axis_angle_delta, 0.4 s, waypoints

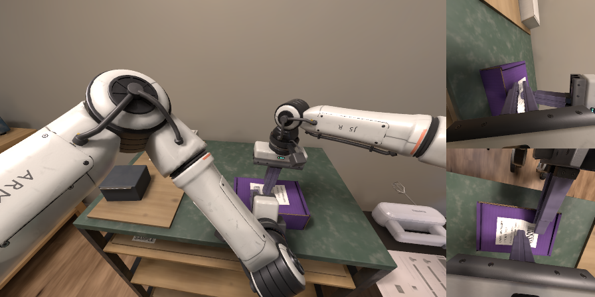R 530 -69 967, 0 7 -100, -5 100 7, 0. L 494 -29 974, 89 7 -44, 44 0 90, 13. Base. Camera 156 14 1375, 81 12 -57, 15 -99 0

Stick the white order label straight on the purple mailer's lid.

right position: 0.0 -0.2 -0.7; rotation: -0.30 0.95 0.08 0.6
left position: -1.3 0.8 0.7; rotation: -0.82 0.57 -0.10 0.4; gripper: 1.4
base: 0.0 0.0 0.0
